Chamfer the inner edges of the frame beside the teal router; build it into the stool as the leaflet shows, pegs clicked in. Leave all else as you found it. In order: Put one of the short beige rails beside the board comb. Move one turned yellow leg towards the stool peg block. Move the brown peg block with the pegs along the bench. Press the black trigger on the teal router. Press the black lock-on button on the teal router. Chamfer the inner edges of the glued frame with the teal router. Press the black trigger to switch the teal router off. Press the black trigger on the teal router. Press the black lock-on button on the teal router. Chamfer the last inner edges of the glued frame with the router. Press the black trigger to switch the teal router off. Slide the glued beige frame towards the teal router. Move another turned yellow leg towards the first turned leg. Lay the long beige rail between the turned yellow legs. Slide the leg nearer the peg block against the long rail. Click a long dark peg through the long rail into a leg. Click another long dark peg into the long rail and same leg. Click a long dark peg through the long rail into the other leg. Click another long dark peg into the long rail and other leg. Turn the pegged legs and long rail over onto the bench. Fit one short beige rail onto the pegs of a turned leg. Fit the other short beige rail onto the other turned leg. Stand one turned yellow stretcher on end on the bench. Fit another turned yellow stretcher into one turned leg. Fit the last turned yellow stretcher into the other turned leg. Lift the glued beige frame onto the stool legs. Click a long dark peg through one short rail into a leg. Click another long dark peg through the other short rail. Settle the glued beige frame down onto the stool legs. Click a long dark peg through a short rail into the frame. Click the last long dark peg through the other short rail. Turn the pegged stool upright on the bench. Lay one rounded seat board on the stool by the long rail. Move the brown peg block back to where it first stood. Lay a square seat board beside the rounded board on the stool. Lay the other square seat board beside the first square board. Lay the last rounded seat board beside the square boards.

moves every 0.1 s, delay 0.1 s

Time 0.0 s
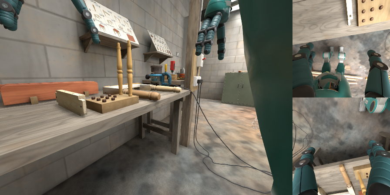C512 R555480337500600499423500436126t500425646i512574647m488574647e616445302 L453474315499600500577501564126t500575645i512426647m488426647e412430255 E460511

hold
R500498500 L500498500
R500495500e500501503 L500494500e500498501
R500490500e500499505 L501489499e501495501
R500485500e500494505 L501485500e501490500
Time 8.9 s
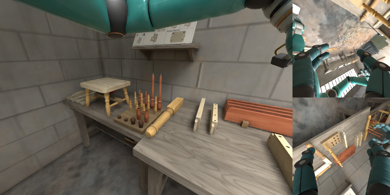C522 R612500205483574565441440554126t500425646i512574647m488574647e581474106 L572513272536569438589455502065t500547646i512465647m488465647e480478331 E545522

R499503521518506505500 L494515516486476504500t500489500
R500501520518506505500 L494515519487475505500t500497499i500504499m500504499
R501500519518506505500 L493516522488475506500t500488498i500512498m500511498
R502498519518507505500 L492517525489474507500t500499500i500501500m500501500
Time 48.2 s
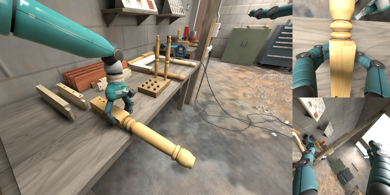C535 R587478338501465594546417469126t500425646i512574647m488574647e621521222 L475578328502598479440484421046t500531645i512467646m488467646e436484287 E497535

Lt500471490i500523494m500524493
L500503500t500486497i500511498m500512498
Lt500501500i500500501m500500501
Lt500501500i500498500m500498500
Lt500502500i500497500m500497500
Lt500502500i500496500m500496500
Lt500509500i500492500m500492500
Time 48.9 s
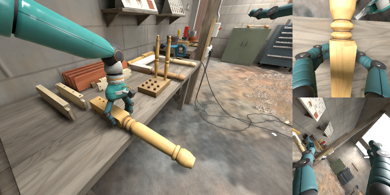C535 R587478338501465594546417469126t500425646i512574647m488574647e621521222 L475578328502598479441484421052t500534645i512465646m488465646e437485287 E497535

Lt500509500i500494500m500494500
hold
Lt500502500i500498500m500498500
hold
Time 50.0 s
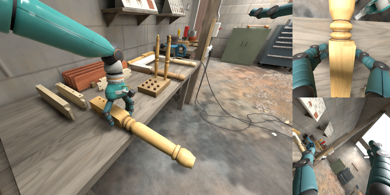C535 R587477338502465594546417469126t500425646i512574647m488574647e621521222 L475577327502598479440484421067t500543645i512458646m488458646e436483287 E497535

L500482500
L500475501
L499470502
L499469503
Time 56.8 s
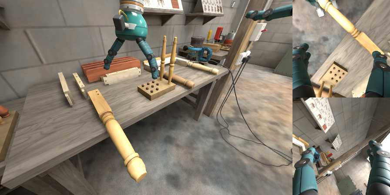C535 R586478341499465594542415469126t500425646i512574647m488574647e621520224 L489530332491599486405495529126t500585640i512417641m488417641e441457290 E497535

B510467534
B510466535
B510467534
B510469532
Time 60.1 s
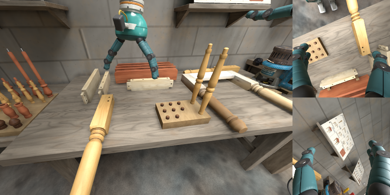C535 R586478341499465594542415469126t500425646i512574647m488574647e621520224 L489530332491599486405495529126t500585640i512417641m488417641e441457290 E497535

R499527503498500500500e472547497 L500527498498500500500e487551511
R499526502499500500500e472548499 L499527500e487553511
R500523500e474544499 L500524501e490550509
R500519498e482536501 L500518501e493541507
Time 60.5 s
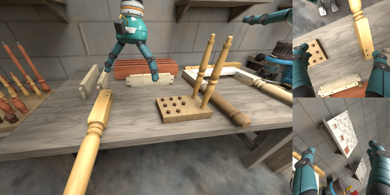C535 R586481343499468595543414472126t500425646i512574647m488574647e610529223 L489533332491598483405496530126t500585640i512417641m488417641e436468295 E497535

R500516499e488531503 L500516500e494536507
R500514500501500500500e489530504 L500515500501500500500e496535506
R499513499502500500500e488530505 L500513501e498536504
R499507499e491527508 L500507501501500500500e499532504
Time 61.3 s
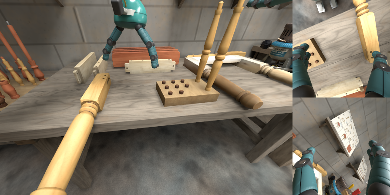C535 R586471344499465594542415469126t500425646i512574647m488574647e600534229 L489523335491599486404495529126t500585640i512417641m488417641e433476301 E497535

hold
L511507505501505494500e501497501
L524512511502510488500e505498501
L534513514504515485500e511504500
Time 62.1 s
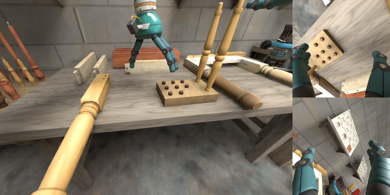C535 R586472344500465594542415469126t500425646i512574647m488574647e600534229 L508531342513599493420515558126t500585640i512417641m488417641e441479301 E497535

L537507491506527495500
L529505487505526499500
L522504486504525502500
L521501496507524501500
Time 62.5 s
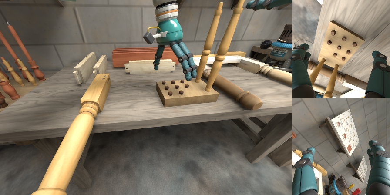C535 R586472344500465594542415469126t500425646i512574647m488574647e600534229 L524534339519598495451514586126t500585640i512417641m488417641e451480300 E497535

L523498506509522497500
L526497507509517494500
L526497503508511493500
L516498500505505495500
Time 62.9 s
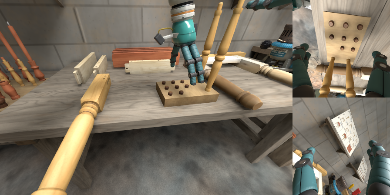C535 R586472344500465594542415469126t500425646i512574647m488574647e600534229 L535533339521598501482503598126t500585640i512417641m488417641e459478299 E497535

L506500500
hold
hold
L500509501
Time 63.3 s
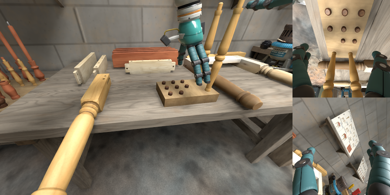C535 R586472344499465594542415469126t500425646i512574647m488574647e600534229 L539533340525597504486500599126t500585640i512417641m488417641e461479299 E497535

L500518503500499500500
L501525504
L501527504500499499500
L501524502
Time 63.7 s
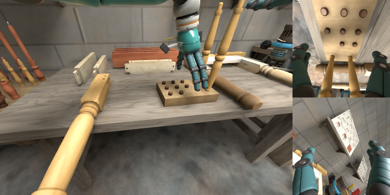C535 R586472344499466594542415469126t500425646i512574647m488574647e600534229 L539540341525597504485500599126t500585640i512417641m488417641e462482298 E497535

L500518501
L500516501
L500516500
L500513500
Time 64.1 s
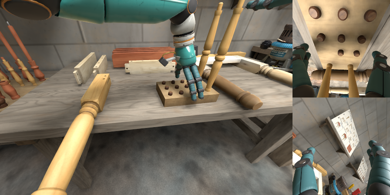C535 R586472344499465594542415469126t500425646i512574647m488574647e600534229 L540549341526597504485500599126t500585640i512417641m488417641e464486296 E497535

L500509500
L500505500
hold
hold
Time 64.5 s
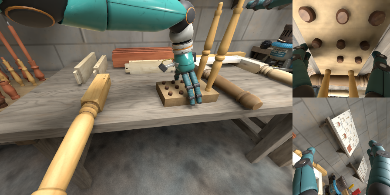C535 R586472344499465594542415469126t500425646i512574647m488574647e600534229 L540553341526597504485500599126t500585640i512417641m488417641e465488295 E497535

hold
Lt500492504i500505503m500506503
hold
Li500505503m500506503
Li500505503m500504503
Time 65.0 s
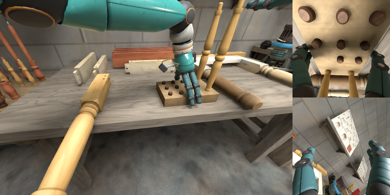C535 R586472344499465594542415469126t500425646i512574647m488574647e600534229 L540553341526596504485500599126t500578643i512421644m488421644e465488295 E497535

Lt500499501i500504503m500503502
Lt500499501i500505502m500504502
Lt500498501i500501500m500506501
Lt500496501
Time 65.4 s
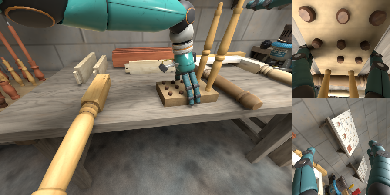C535 R586472344499465594542415469126t500425646i512574647m488574647e600534229 L540553341526596504485500599126t500577645i512424646m488425646e465488295 E497535

Lt500496501m500506501
Lt500496500i500499500m500500501
Lt500495500
hold
Lt500496500m500501500
Lt500495502i500507503m500506502
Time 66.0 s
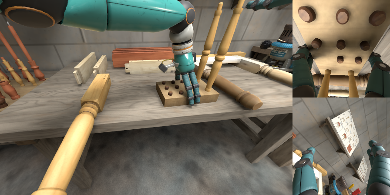C535 R586472344499465594542415469126t500425646i512574647m488574647e600534229 L540553341526596504485500599126t500569645i512423645m488427646e465488295 E497535

Lt500482504i500517505m500517504
Lt500469504i500527507m500527506
Lt500465503i500527506m500528505
Lt500463502i500525506m500529504
Li500524506
Lt500464502
Lm500529505
hold
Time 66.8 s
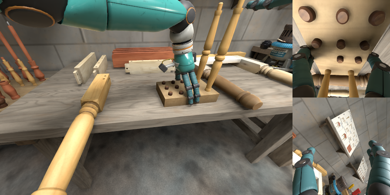C535 R586472344499465594542415469126t500425646i512574647m488574647e600534229 L540553341526597504485500599120t500567646i512429647m488430647e465488295 E497535

hold
L500486500
L500472500
L501462501
L500462500
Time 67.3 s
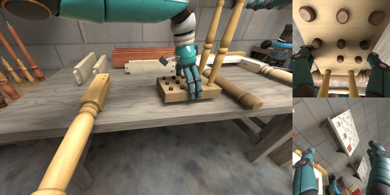C535 R586472344499466594542415469126t500425646i512574647m488574647e600534229 L539546341526597504485500599120t500567646i512429647m488430647e464486296 E497535

L500475499
L500491500
hold
hold
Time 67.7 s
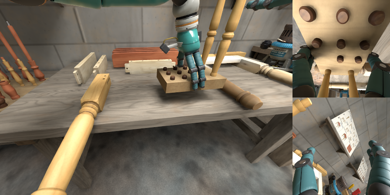C535 R586472344499466594542415469126t500425646i512574647m488574647e600534229 L539538341526597504485500599120t500567646i512429647m488430647e462482298 E497535

L486494504499498498500
L470490509497496495500i500523506
L456488513496495493500e454503506
L449487513496494493500e448503503
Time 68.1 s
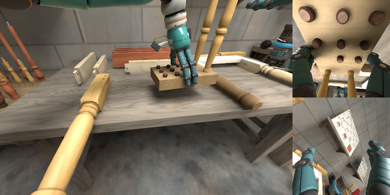C535 R586472344499466594542415469126t500425646i512574647m488574647e600534229 L531536344530595502481504598120t500567646i512429647m488430647e455483299 E497535

L445487511496494493500e446504499
L443487508497495494500e446504495
L443488505498496495500e448503491
L443489502499496496500e449502488
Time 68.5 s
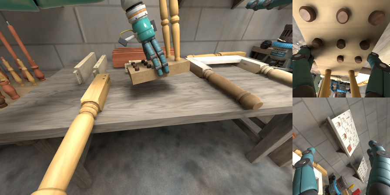C535 R586472344499466594542415469126t500425646i512574647m488574647e600534228 L507531348539592501473510596120t500567646i512429647m488430647e432484298 E497535

L444490499500497497500e451501484
L444491496500498497500e453500481
L443492492501498498500e454498478
L443494489e455497475
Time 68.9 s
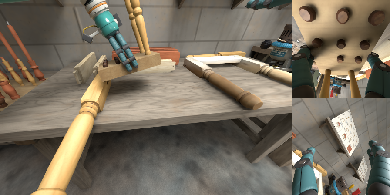C535 R586472344499466594542415469126t500425646i512574647m488574647e600534229 L482527347543590503469511595120t500567646i512429647m488430647e410485292 E497535

L445495486501499500500e458495474
L446498483502500501500i500522506m500530505e460494471
L447499481502501503500e462491469
L447501478502502504500e465489468
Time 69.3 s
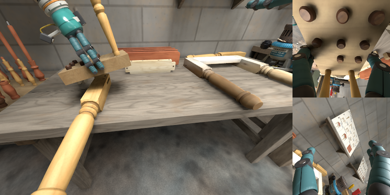C535 R586472344499465594542415469126t500425646i512574647m488574647e600534229 L457526341542590506469508595120t500567646i512429647m488430647e391484279 E497535

L449505475501503504500e467489465
L451507473502504505500e470487464
L454511472501505505500e474486465
L454514472501507506500e478485467
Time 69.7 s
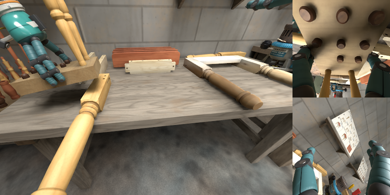C535 R586472344499465594542415469126t500425646i512574647m488574647e600534229 L435530329536593507473503596120t500567646i512428647m488430647e376479264 E497535

L456519472501508506500e482486469
L458521472500508506500e485486471
L466519477500507505500e490489479
L476515484500506504500e494493486
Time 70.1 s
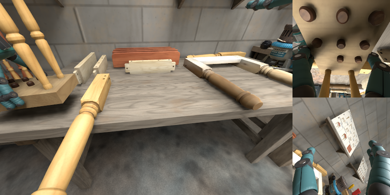C535 R586472344499465594542415469126t500425646i512574647m488574647e600534229 L416539317528596504485500599120t500567646i512428647m488430647e368473250 E497535

L488507492e497496493
Le499497498
L500498499i500521505m500531505
hold
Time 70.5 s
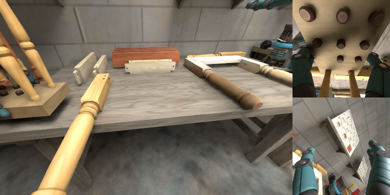C535 R586472344499466594542415469126t500425646i512574647m488574647e600534229 L411543314526597503489500599120t500567646i512428647m488430647e366471246 E497535

E502499
E518491
E547475
E581457
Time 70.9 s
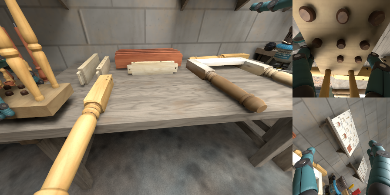C534 R591473340503466594541415467126t500425646i512574647m488574647e600534224 L415543318526597502493500600120t500567646i512429647m488430647e367471251 E500534

E609442
E625434
E625434
E608442
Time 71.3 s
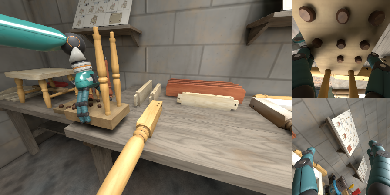C520 R632479287545466582522415452126t500425646i512574647m488574647e588540179 L464549345524597490538500592120t500567646i512429647m488430647e392477308 E526520

E578458
hold
hold
hold
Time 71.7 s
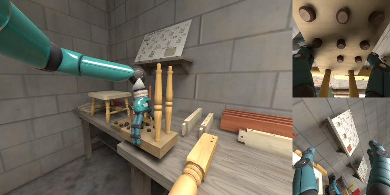C510 R645483241569466563505415448126t500425646i512574647m488574647e568544153 L505553351519597483566500575120t500567646i512429647m488430647e424482339 E545510

Li500519505m500532505
hold
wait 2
L500504500
L500511500
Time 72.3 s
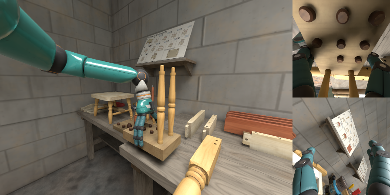C510 R645483239570466562505415448126t500425646i512574647m488574647e568545152 L507554351519597483567500574120t500567646i512429647m488430647e426482340 E546509

L500515500500501500500
L501515501
L500512500
L500508499
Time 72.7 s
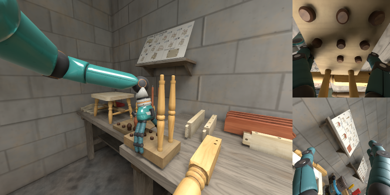C510 R645483239570466562505415448126t500425646i512574647m488574647e568545152 L507561351519597482568500574120t500567646i512429647m488430647e427486339 E546509

L500505500
L500503500
hold
hold
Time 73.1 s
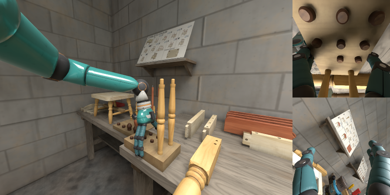C509 R645483239570465562505415448126t500425646i512574647m488574647e568545152 L507564351519597483568499574120t500566646i512429647m488430647e427488339 E546509

L499503500t500473503i500514504m500525505
Lt500491502i500505502m500508503
L499502500t500501500i500500501m500499500
Lt500502500i500498500m500498500
Lt500502501i500498500m500497500
Lt500503501i500498499m500497499
Lt500512496i500490494m500489494
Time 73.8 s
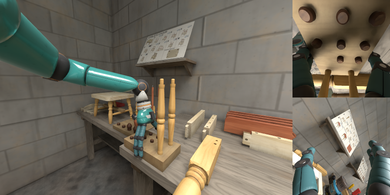C509 R645483239570466562505415448126t500425646i512574647m488574647e568545152 L507564351519597483568500574126t500570646i512424646m488426646e427488339 E546509

Lt500516492i500488492
Lt500514492i500491494m500493496
Lt500505497i500499500
Li500503502
